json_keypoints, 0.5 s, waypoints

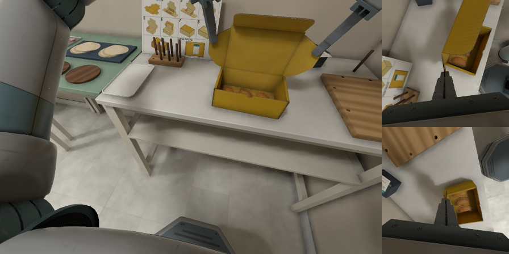R 681 -258 203, 22 23 -95, -83 56 -6, 2. L 703 71 202, 19 -26 -95, -90 -44 -6, 2. Base. Camera 129 17 410, 62 15 -77, 23 -97 0
{"right": {"points": [654.7, -285.9, 316.6, 690.3, -263.9, 203.6, 672.2, -251.7, 202.4]}, "left": {"points": [680.6, 102.3, 315.7, 693.5, 66.0, 201.5, 713.2, 75.5, 202.8]}, "base": [0.0, 0.0, 0.000]}

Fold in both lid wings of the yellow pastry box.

{"right": {"points": [606.3, -243.4, 306.8, 655.8, -238.9, 197.2, 647.9, -220.6, 196.2]}, "left": {"points": [627.8, 65.9, 305.6, 666.1, 37.9, 195.0, 676.4, 55.0, 196.0]}, "base": [0.1, 0.0, 0.000]}
